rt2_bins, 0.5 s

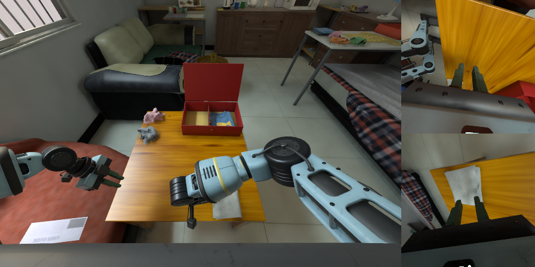R 365 -53 621, 10 -54 -84, -3 84 -55, 29. L 413 329 691, -1 -42 -91, 100 -1 0, 20. Base. Head 0 50. Camera 216 0 1227, 64 0 -77, 0 -100 0

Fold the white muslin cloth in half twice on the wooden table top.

0 135 97 139 194 129 127 189 128 128 128 128 128 128 209 128 128 128 128 128
